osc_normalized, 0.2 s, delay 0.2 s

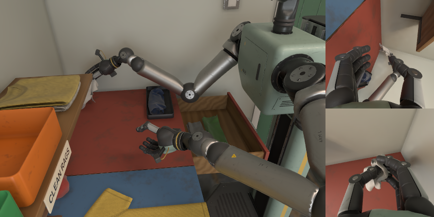R 815 -373 984, 86 -13 -49, -15 -99 1, 0, tips 0 -3 141, 23 1 143, 0 14 147, -23 2 143. L 549 123 963, 75 -58 -30, 30 -11 95, 44, tips 0 32 145, 23 -30 147, 0 -30 147, -23 -30 147. Base. Camera 523 793 1511, -6 -84 -54, -100 9 -3

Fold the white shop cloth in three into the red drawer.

[-0.062, 0.063, 0.114, -0.018, -0.061, 0.019, 1.00, 0.000, 0.000, 0.000, 0.000, 0.000, 0.000, 0.000, 0.000, 0.000, 0.000, 0.000, 0.000, 0.000, 0.000, 0.000, 0.000, 0.000, 0.000, 0.29, 0.000, 0.000, 0.000, 0.000, 0.000, 0.000, 0.000, 0.000, 0.000, 0.000, 0.000, 0.000, 0.000, 0.000, 0.000]
